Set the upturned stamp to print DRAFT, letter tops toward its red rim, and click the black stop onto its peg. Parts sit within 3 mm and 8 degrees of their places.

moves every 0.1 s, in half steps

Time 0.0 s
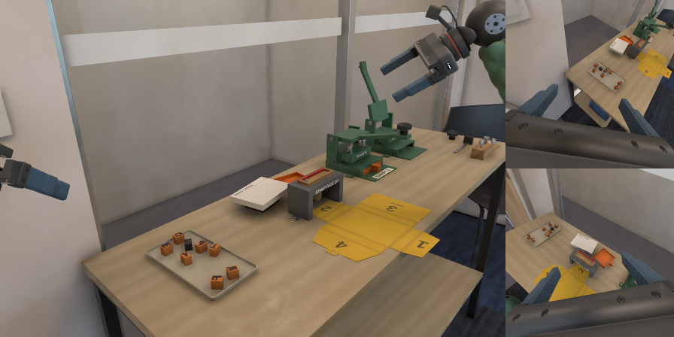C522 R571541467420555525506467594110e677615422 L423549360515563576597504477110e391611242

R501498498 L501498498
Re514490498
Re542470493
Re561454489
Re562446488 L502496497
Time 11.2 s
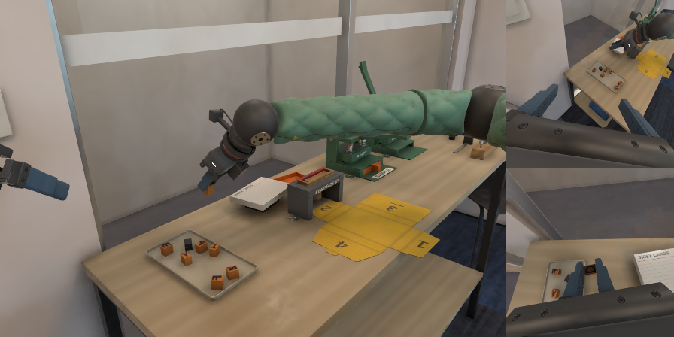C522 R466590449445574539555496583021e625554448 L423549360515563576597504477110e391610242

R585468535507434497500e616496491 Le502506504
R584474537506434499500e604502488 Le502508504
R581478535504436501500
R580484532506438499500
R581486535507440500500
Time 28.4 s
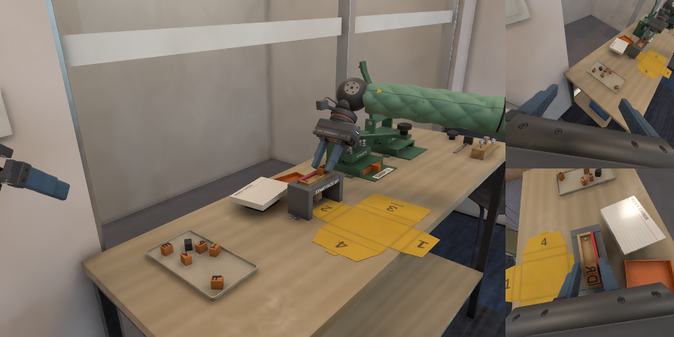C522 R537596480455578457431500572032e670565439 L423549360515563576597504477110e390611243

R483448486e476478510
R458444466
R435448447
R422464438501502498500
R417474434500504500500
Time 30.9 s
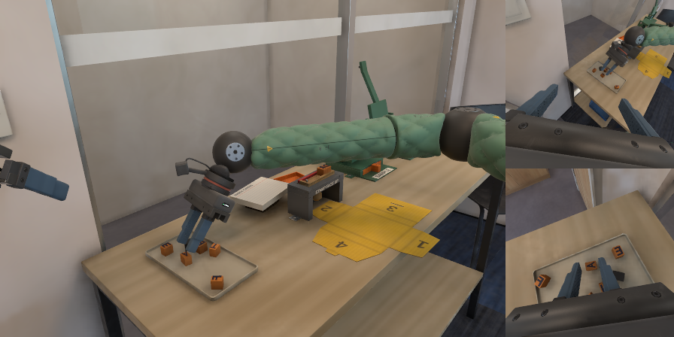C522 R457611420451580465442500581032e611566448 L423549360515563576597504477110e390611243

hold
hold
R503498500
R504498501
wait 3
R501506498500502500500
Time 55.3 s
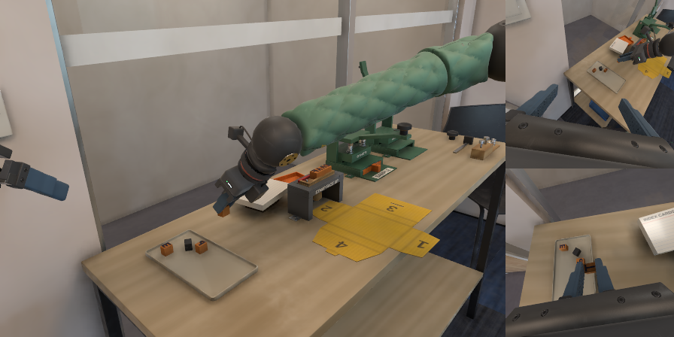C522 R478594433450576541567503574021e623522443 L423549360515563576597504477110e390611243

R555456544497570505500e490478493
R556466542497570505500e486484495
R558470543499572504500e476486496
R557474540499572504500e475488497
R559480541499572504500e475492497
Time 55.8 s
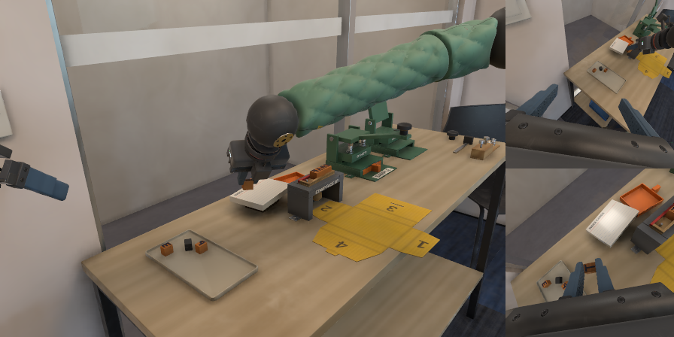C522 R490586443476576561596508527021e622516441 L423549360515563576597504477110e390611243

R561484543500572507500e477496498
R562486544501572506500e480502501
R564490545501572506500e482506502
R567494547502570504500e488512504
R570498549504568505500e493508503
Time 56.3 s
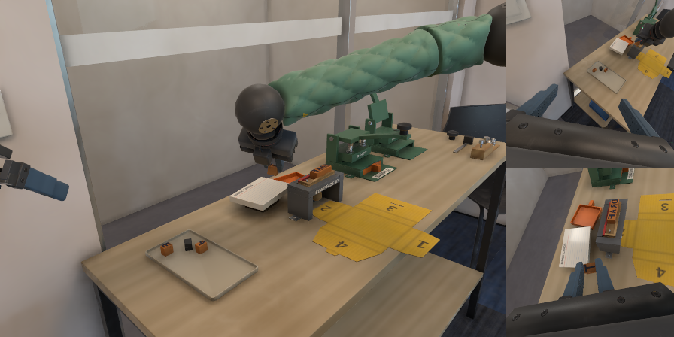C522 R508582455517575563590514458021e621515441 L423549360515563576597504477110e390611243

R574504555502560504500e502482494
R579508558502548504500e516484494
R574516555503532502500e528506502
R561530543e529526508
R538536529
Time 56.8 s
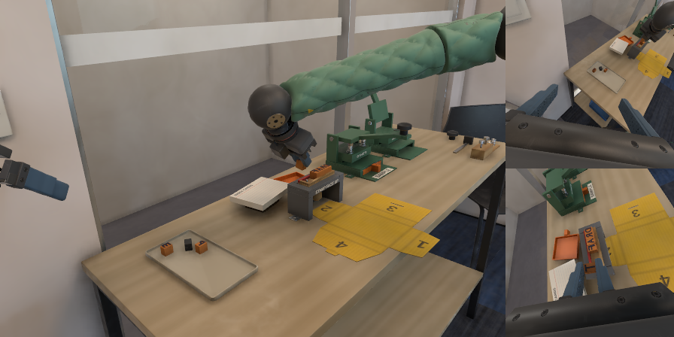C522 R525587469537575555569518429021e628514441 L423549360515563576597504477110e390610243

R520534514500500500500
R506522502
hold
R501500498
hold
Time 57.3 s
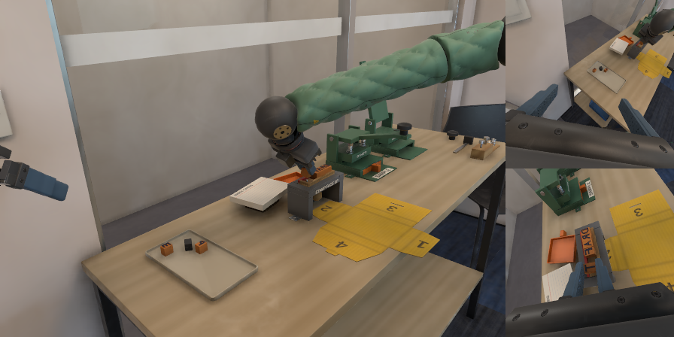C522 R528592471537575555569518429021e630517441 L423549360515563576597504477110e390611243

hold
hold
R510502507
R515506513
R517508514
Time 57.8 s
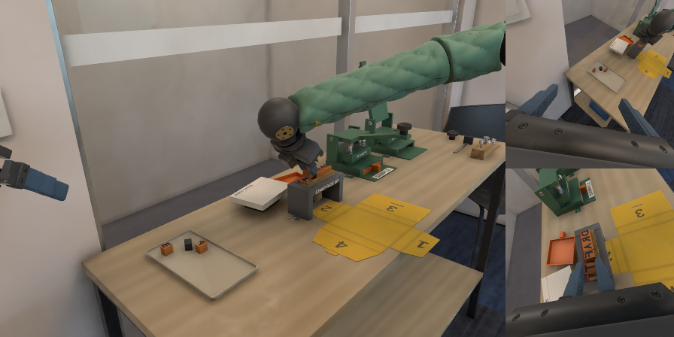C522 R529593472537575555568518429021e631518442 L423549360515563576597504477110e390611243

R515506510
R511506505
R506506502
R505504496
R506500495498500499500
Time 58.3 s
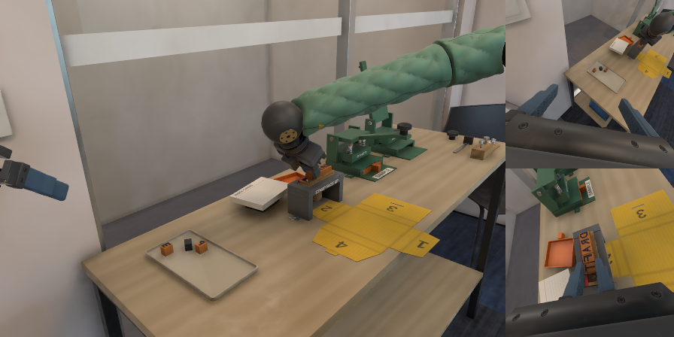C522 R531595474537575555569518429021e632519442 L423549360515563576597504477110e390611243

R505500496493500495500
R503502500488500489500
R502506501484500484500
R500506503484500484500e459502503
R502504504488500489500
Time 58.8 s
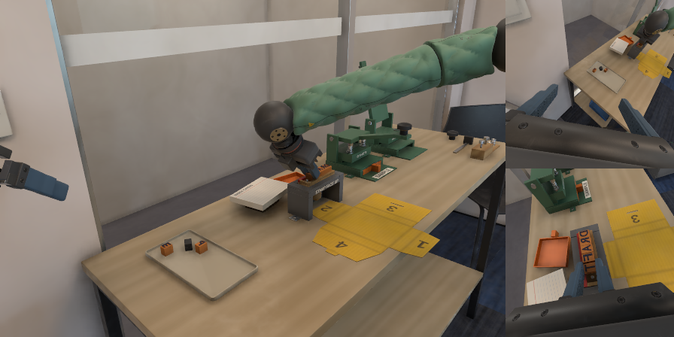C522 R531597474545576547570502428021e628519442 L422549360515563576597504477110e390611243

R505500503495500494500
hold
hold
hold
R503500500500500500511
hold
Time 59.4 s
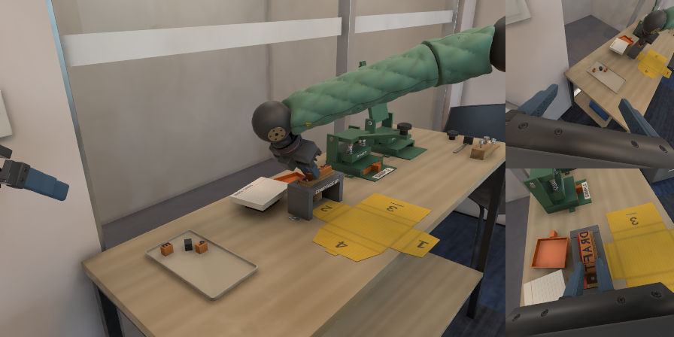C522 R531597475547576546570500428024e627519442 L423549360515563576597504477110e390611243

hold
R503498500
R503492500
R501474498
R495456494
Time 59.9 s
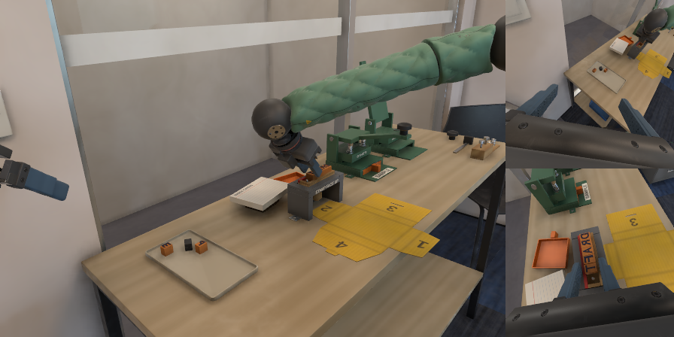C522 R531594475547576545570500428032e627518442 L423549360515563576597504477110e390611243

R469444481499492502500
R443442467500482500500e449454486
R428456459500462500500e444438478
R423468456500442500500e462452481
R430482461500432500500e489490495
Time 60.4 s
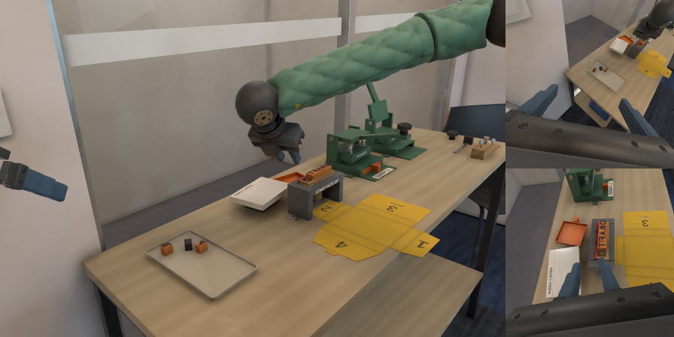C522 R514583466530576558589500454032e620506438 L422549360515563576597504477110e390611243

R436490465499428502500e505516506
R440494467499426502500
R441496469499426502500
R441498466502428501500
R443500467502426501500e521520508
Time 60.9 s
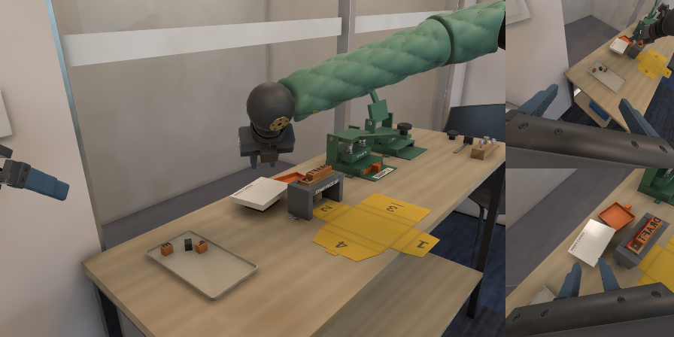C522 R498583457489576564598499518032e625509439 L423549360515563576597504477110e390611243

R446502469499428502500e524520507
R446502469499426502500e525528510
R449506469499426502500e519536511
R447508468499426502500e515534510
R446512469499426502500e505534511
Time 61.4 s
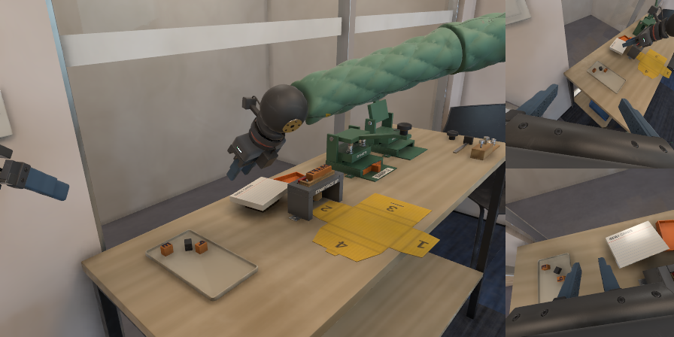C522 R483585449452576543567500574032e632514440 L423549360515563576597504477110e390611243

R444512468499426502500e496534512
R444516465499426502500e485538514
R442520464499428502500e474544516
R440528463499430502500
R440536463499432502500
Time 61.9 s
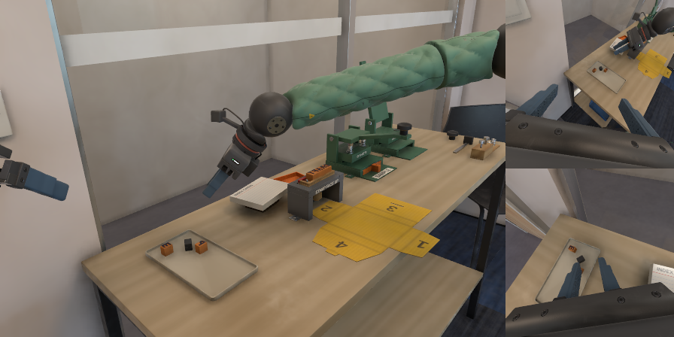C522 R467591440436576506509500600032e628522443 L423549360515563576597504477110e390611243

R440548463499444502500
R442562464500456500500
R455570471500474500500e436566511
R472564480
R490550490
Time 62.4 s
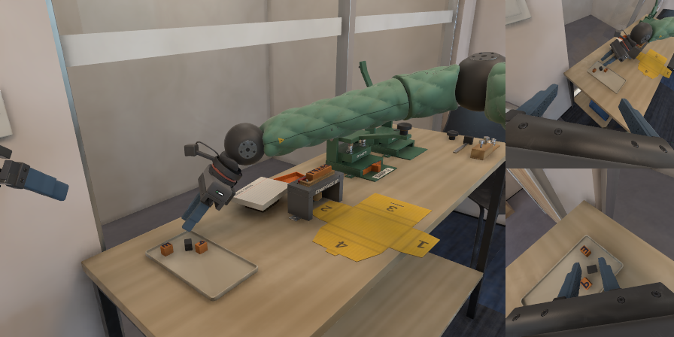C522 R456606433437577488482501598032e615538447 L422549360515563576597504477110e390610243

R499536494
R503520500
hold
R503498500
hold
hold
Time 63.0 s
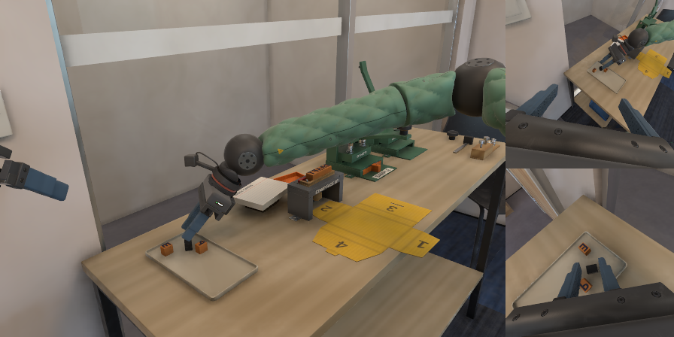C522 R455612433437576488482500598032e614541447 L423549360515563576597504477110e390610243

R501506498
R498516499502498501500
R497520498
R497518498
R498512499
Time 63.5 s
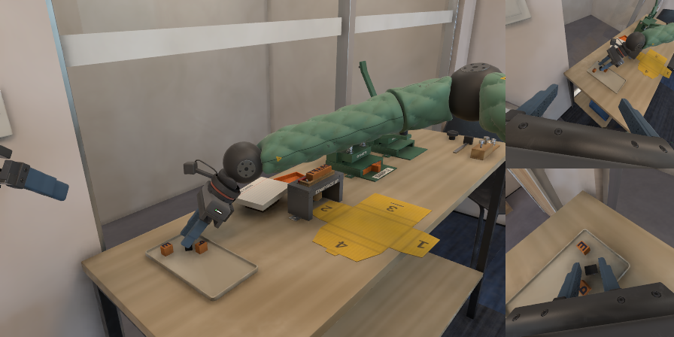C522 R454616433436576488481500598032e612543447 L423549360515563576597504477110e390610243

R501506498
R501500498
hold
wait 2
R503498500500500500468
hold
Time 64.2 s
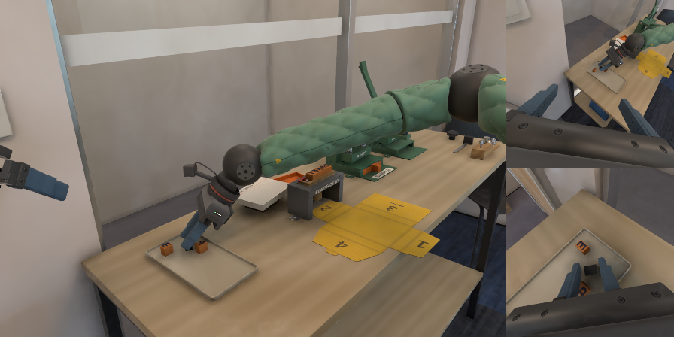C522 R454617433436576488481500598032e612544447 L423549360515563576597504477110e390610243

hold
hold
R503486500
R503464500
R509438501500498500500e504482498
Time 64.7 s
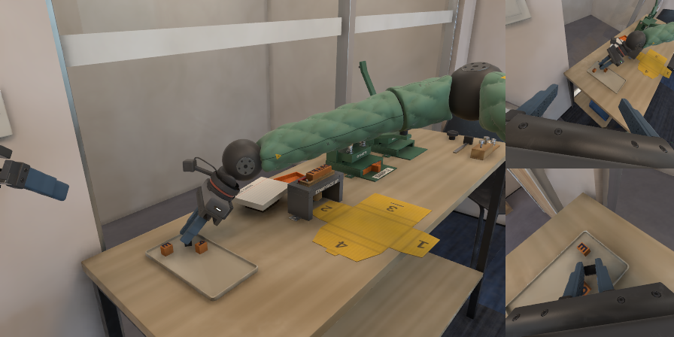C522 R454613433437576488481500598021e612543447 L423549360515563576597504477110e390610243

R520416507500496500500e517472497
R537406516502492501500
R558408529504486501500
R572428536504482501500
R582440543506478502500
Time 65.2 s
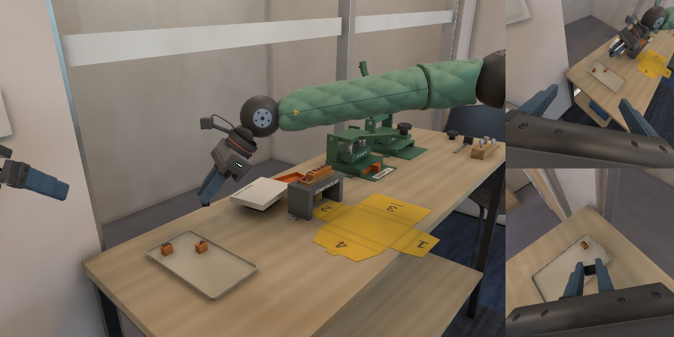C522 R467592439438576484471497596021e625537446 L423549360515563576597504477110e390611243

R587452544508474503500
R588460545507474505500e570530498
R590468546507472505500e564530496
R591474544508472503500e558528494
R594480547508472503500e559532493
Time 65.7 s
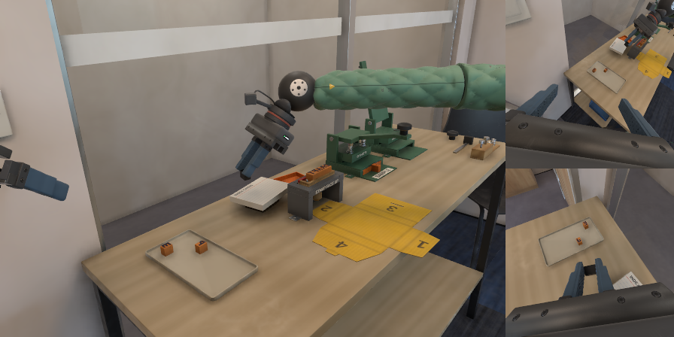C522 R490583451440576474449489585021e646543445 L423549360515563576597504477110e391611243

R594484547505474503500e555534492
R596490551505476503500e553532491
R598494552505476503500e552526488
R599498550505480503500e551524487
R596504551503486502500e549524486
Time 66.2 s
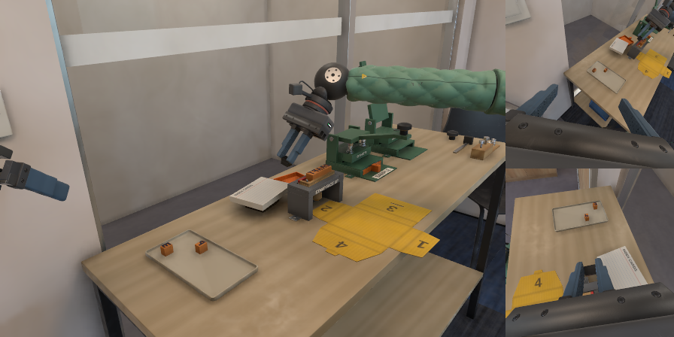C522 R512582463444575466434484573021e663549441 L423549360515563576597504477110e391611243

R590510546502492501500e548518485
R579520541e539516486
R557526530
R530528516
R509524504
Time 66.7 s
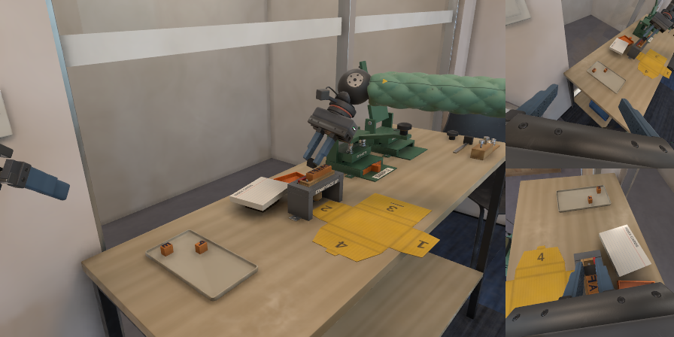C522 R529589473444575464431483571021e674553437 L423549360515563576597504477110e390611243

hold
hold
hold
hold
R494498488500500503500
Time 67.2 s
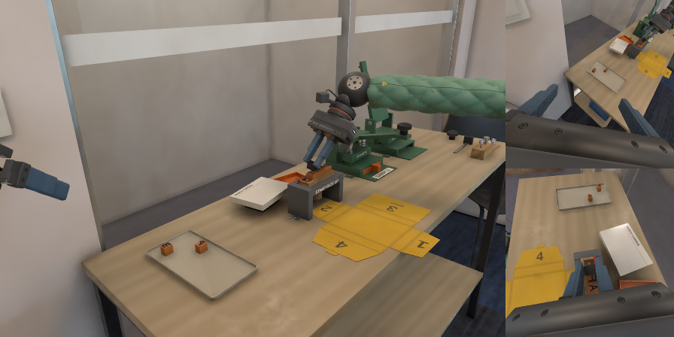C522 R529590472444575465432483571021e674554437 L423549360515563576597504477110e390611243

R485498480504500505500
R483498479505500506500
R487498481505500506500
R492506487505500506500
R498512496505500503500
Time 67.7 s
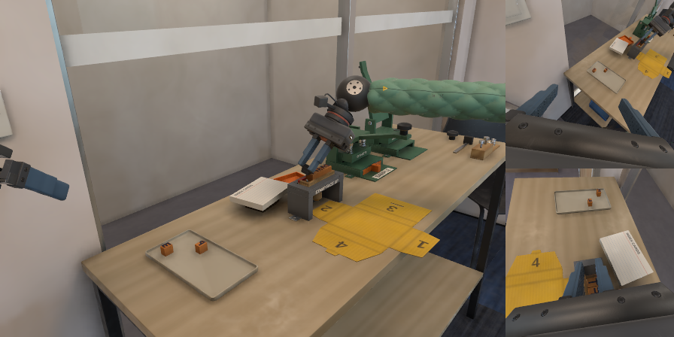C522 R525590468441574468432477570021e675555437 L423549360515563576597504477110e390611243

R501514498505500503500
R504514501
R506512502502500504500
R508508503502500504500
R506506502503500502500
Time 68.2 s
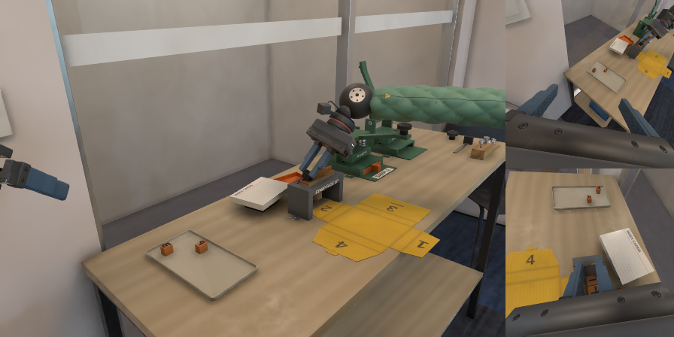C522 R526594469439573470433473569021e676557436 L423549360515563576597504477110e390611243

R504504501
R505502496
R506500495
R503500492
R501502491
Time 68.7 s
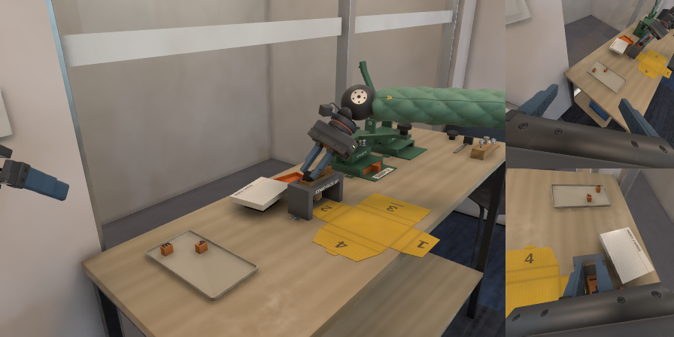C522 R527595469438573471433471569021e678557436 L423549360515563576597504477110e390611243

R500502490497500498500
R499502492493498495500
R497504493486498488500
R498504499481500482500e455490519 Le501502508
R500504500481500479500
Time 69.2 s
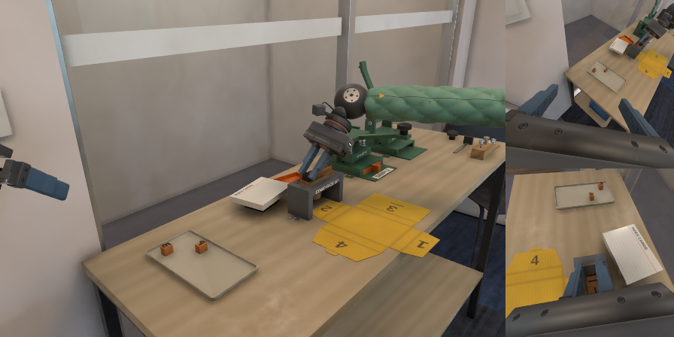C522 R526596469445575464431484571021e673556438 L423549360515563576597504477110e391611243

R500502500481500479500
R500500500483500483500
R501500498486500488500
R503498500492500494500
hold
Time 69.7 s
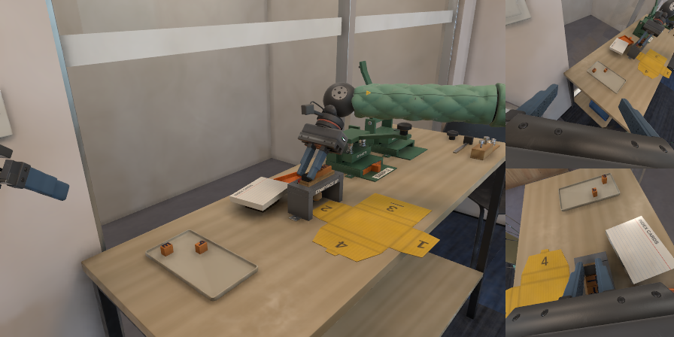C522 R525596469453576455430500572021e667555440 L423549360515563576597504477110e391611243

hold
hold
R504504498
R503512500
R503516500
R503522500
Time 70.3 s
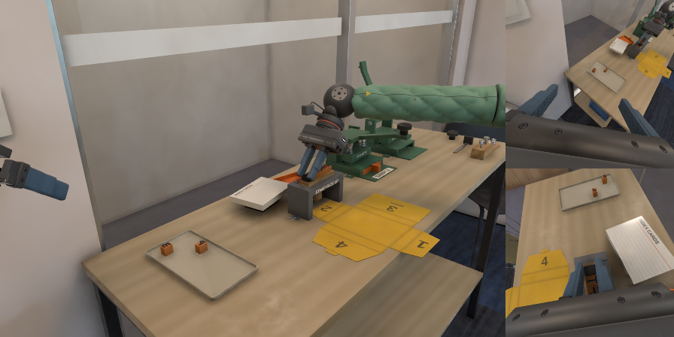C522 R525597469453576455430499572021e666555440 L423549360515563576597504477110e391611243

R501526498
R501530498
hold
R504526498
R504518498
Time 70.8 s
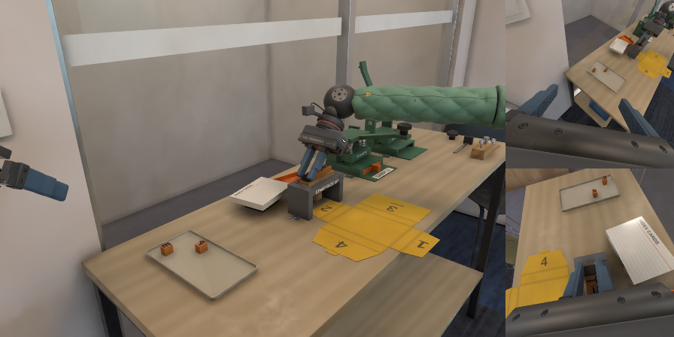C522 R525597469452575454430499572021e666556441 L423549360515563576597504477110e391611243

R504510498
R504504498
R504498498
R504496498
hold
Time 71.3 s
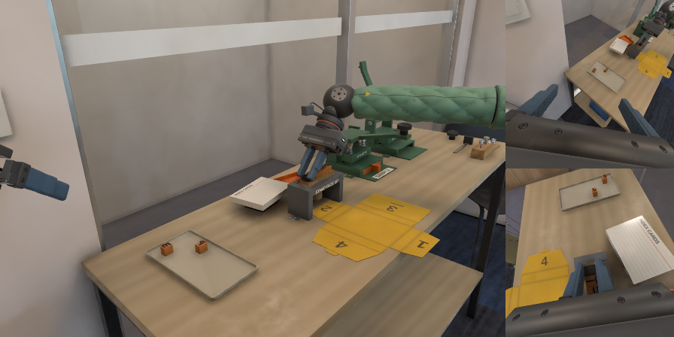C522 R525597469453576455430500572021e666556440 L423549360515563576597504477110e391611243

hold
hold
R504496498501500498540
R504496498501500498540
R504496498500500500540
R501498498500500500522
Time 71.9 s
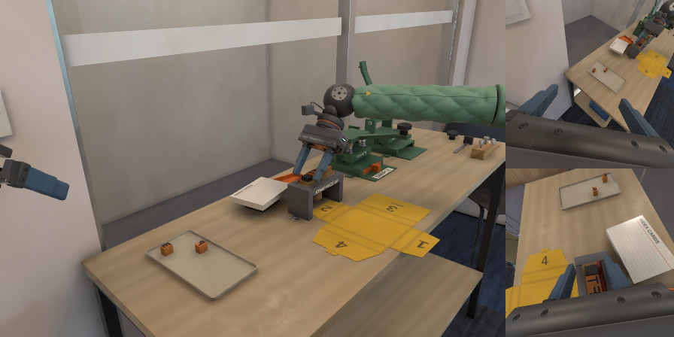C522 R526597469453576455430499572061e667555440 L423549360515563576597504477110e391611243

Re484498506
hold
R503494500
R503478500
R504460501
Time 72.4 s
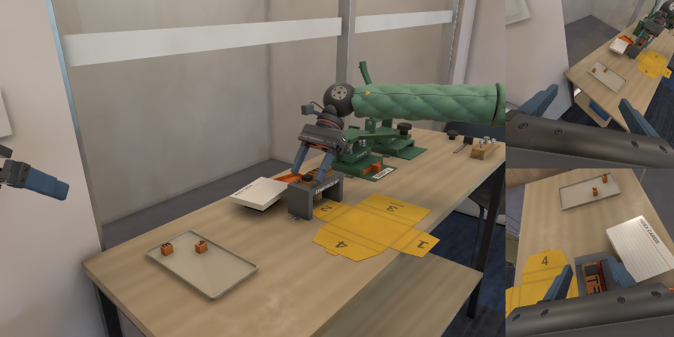C522 R526596469454576455430500572064e666554440 L423549360515563576597504477110e391611243

R515442510
R529432525
R541432536e501478498
R546438542e501480498
R541448539e497488500
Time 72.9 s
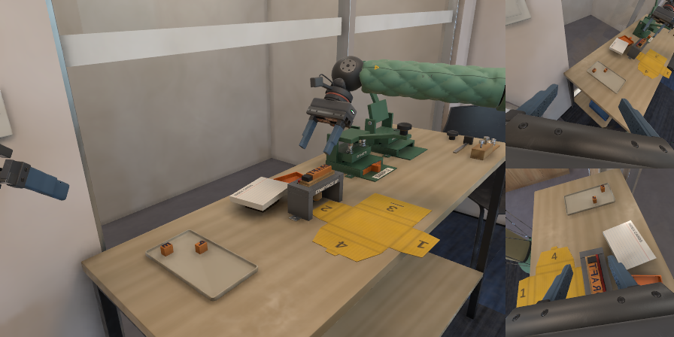C522 R533580476453576455430499572064e669549439 L423549360515563576597504477110e391611243

R534458531e494488501
R526466523e490492503
R518476513e490496503
R510486507
R504492501
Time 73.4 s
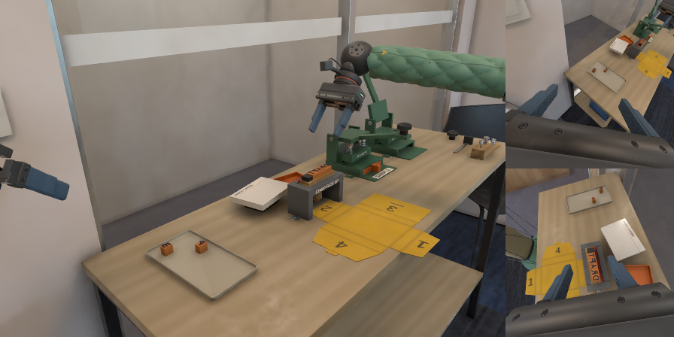C522 R538573482453576455430500572064e670546438 L423549360515563576597504477110e391611243

hold
hold
hold
hold
hold
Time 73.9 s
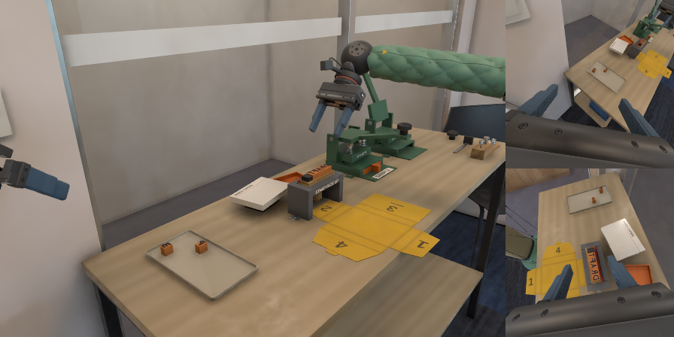C522 R539573482453576455430500572064e670546438 L423549360515563576597504477110e391611243

hold
hold
hold
hold
hold
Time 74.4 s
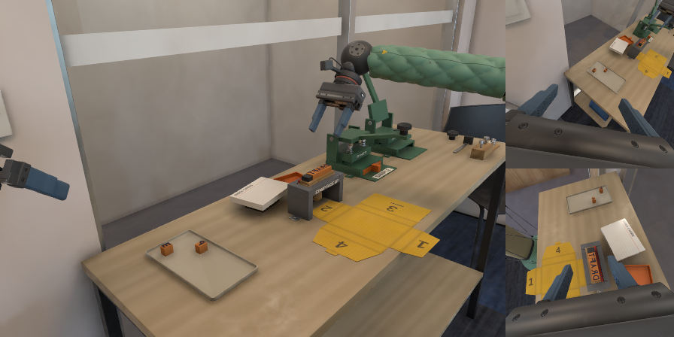C522 R539573482453576455430500572064e670546438 L423549360515563576597504477110e391611243

done
